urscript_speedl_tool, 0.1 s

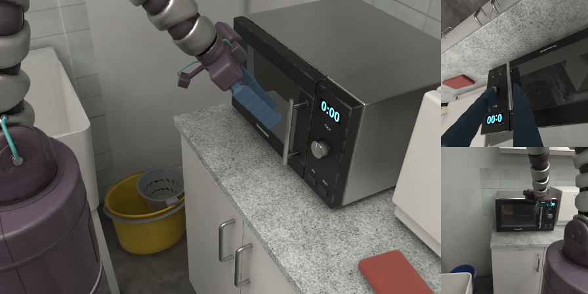R 108 578 887, 65 76 9, -14 0 99, 46. Camera 1670, 0 61 79, 100 0 0

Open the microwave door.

speedl(in_tool([0.000, -0.009, 0.049, 0.00, 0.00, 0.00]), a=5)
rq_move(153)
